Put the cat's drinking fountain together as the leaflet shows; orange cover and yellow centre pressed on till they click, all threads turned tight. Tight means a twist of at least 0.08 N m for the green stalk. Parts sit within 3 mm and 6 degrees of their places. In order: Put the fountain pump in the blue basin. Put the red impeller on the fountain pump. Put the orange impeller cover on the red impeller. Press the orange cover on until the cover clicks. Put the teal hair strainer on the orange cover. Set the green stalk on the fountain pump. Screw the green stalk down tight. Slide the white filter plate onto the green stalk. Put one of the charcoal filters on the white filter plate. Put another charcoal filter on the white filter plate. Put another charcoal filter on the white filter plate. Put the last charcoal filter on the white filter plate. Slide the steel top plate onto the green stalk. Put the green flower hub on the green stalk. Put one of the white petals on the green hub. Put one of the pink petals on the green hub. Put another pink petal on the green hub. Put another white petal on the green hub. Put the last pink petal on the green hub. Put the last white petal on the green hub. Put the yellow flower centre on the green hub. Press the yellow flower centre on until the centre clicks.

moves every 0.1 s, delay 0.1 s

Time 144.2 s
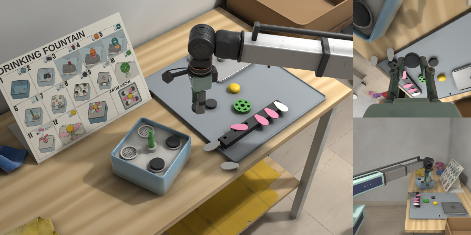C547 R516748499500600500477500597036e540693496

R436479469500497500500
R436485468500497500500
R437494469500497500507
R445510473500497500500
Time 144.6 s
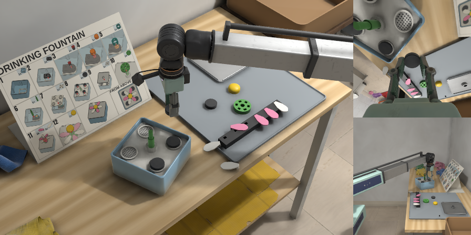C547 R494741488500600500474500597036e516687486

R457524479
R473530487
R486527492
R494518497
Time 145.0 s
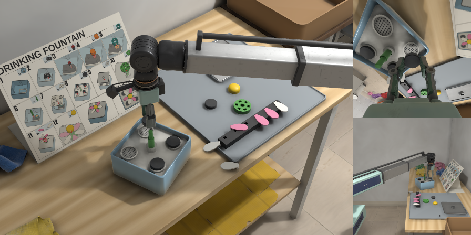C547 R481748482501600501472500596037e505693481

hold
hold
hold
hold
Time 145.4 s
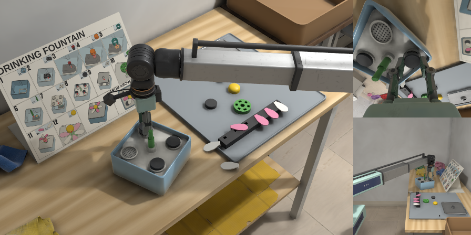C547 R480751481500600500472500596037e505696481

R501501500
R501503500
R501505500499499500500
R500506500
R500507500
